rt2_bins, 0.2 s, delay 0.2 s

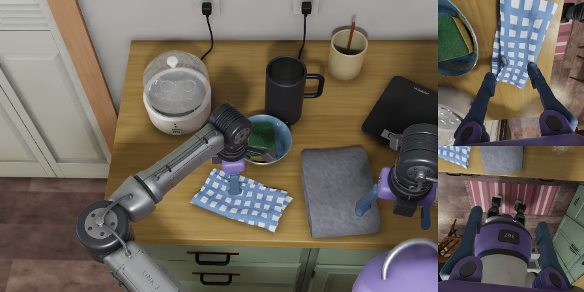R 374 46 302, 0 0 -100, 0 -100 0, 100. L 497 377 97, 0 0 -100, -94 -33 0, 60. Camera -104 201 1228, 50 17 -85, 24 -97 -5

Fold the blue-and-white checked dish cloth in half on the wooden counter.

0 128 128 128 128 128 128 0 127 126 130 128 128 137 101
